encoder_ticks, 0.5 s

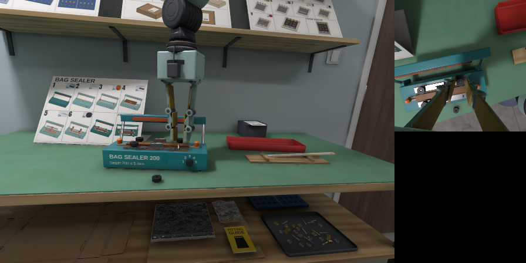R joints 44 30 115 0 35 73, 514 -469 95, 0 0 -100, -89 45 0, 31. Torso joints 25. Base. Camera 540 101 237, -14 -96 -23, -99 13 4
2550,2393,3352,2048,2448,2878,31,25,0,0,2048

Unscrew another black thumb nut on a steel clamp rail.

2550,2393,3352,2048,2448,3394,31,25,0,0,2048
